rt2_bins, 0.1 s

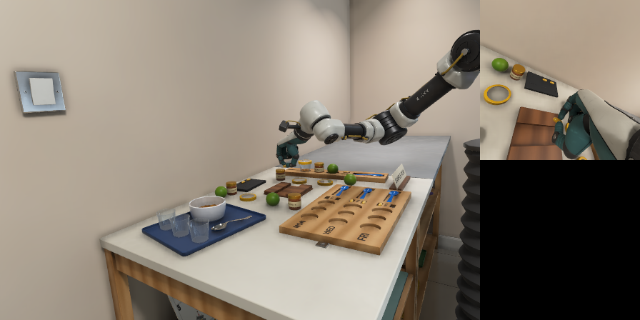R 377 -571 87, 1 -14 -99, 12 -98 14, 0, tips 18 35 106, 19 55 108, 7 45 65, -10 41 58, -22 41 52. Base. Camera 904 312 316, -37 -91 -18, -92 39 -7

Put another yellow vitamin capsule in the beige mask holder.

0 122 146 128 128 128 138 254 128 128 128 128 128 128 128 128 128 128 128 128 128 128 128 128 128 128
